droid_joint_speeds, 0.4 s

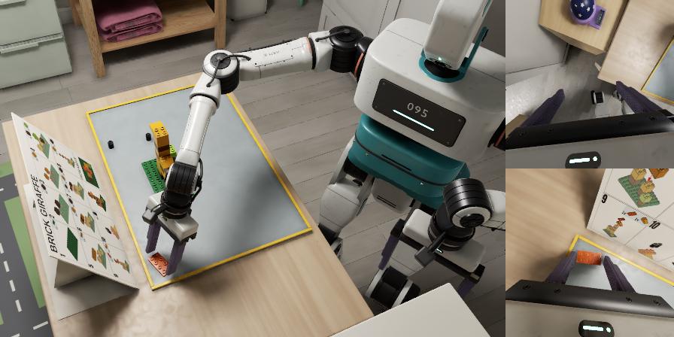R joints 83 44 -95 69 -102 65 40, 638 -347 34, 30 -5 -95, -19 -98 0, 70. L joints 112 36 -90 89 -72 104 -125, 475 180 284, 0 0 -100, 0 -100 0, 128. Torso joints 323. Base. Camera 1082 162 1193, -54 -33 -77, -58 81 6

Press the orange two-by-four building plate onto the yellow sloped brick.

[-0.05, -0.02, -0.01, -0.02, -0.02, -0.05, 0.01, 0.46, 0.00, 0.00, 0.00, 0.00, 0.00, 0.00, 0.00, 0.00, 0.000, 0.000, 0.000, 0.000]
